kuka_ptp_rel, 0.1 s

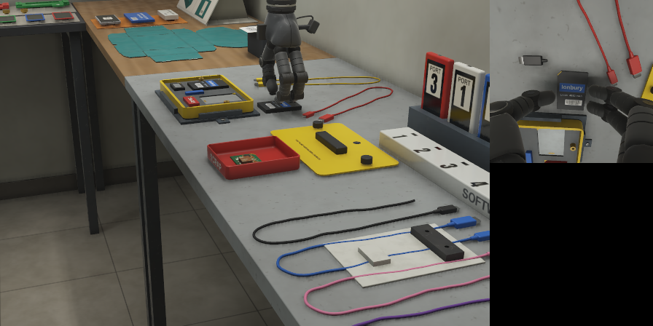R joints -20 134 -7 106 -47 31 -101, 625 -659 877, 0 1 -100, -71 -71 0, 53, tips 0 -38 162, 15 37 164, -15 37 164. Torso joints 499. Base. Camera -637 -1195 1278, 83 41 -37, 44 -90 -1

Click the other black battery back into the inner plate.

PTP_REL {A1 -0.31, A2 -0.16, A3 0.05, A4 0.03, A5 0.17, A6 -0.31, A7 0.08}
